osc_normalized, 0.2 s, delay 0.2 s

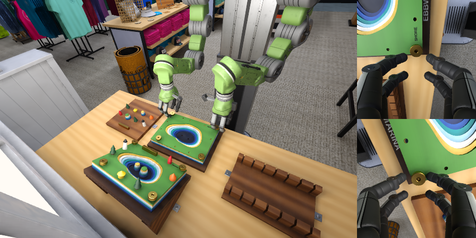R 414 -175 67, -1 -3 -100, 97 -22 0, 33, tips 18 -25 146, 18 25 147, -18 24 147, -18 -24 146. L 407 95 94, 0 3 -100, -100 1 0, 31, tips 18 23 147, 18 -23 147, -18 -23 146, -18 23 147. Base. Camera 873 235 622, -55 -44 -71, -54 83 -10

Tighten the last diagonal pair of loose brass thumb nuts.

[0.000, -0.002, 0.080, 0.001, 0.001, 0.020, 0.47, 0.000, 0.000, 0.000, 0.000, -0.008, -0.001, 0.000, 0.000, 0.000, 0.000, 0.000, 0.000, 0.000, 0.000, 0.000, 0.000, 0.000, 0.000, 0.51, 0.000, 0.000, 0.000, 0.000, 0.000, 0.000, 0.000, 0.000, 0.000, 0.000, 0.000, 0.000, 0.000, 0.000, 0.000]
